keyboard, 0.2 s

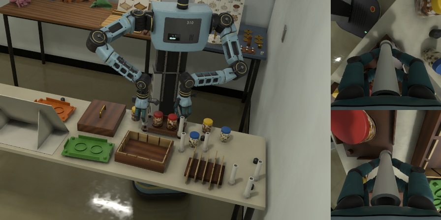R -25 1167 1616, 0 100 0, -19 0 -98, 17, tips 19 -17 130, 19 17 130, -19 11 129, -19 -11 129. L 193 1164 1659, -1 100 0, 56 0 -83, 16, tips 18 16 130, 19 -16 131, -19 -7 127, -19 6 127. Base. Camera 1247, 5 56 82, 100 -9 0

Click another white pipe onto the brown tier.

R> f1 s1 x15 L> f3 l1 x15
